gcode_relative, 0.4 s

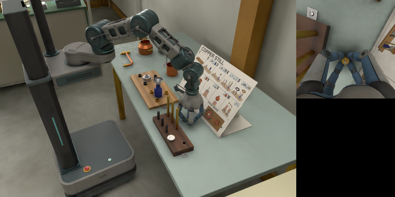R 426 -529 740, 0 0 -100, 85 -53 0, 23, tips 0 -21 158, 21 0 158, 0 21 158, -22 0 157. Base. Camera -124 -1236 1534, 34 72 -60, 89 -46 -4

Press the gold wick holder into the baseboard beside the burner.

G91 G1 X0.0 Y0.0 Z0.0 A0.0 B0.0 C0.0 S2.8
M100 (thumb) 0.0 14.4 -8.4
M100 (index) -21.8 0.0 -13.3
M100 (middle) 0.0 -22.5 -13.2
M100 (ring) 20.9 0.0 -12.4
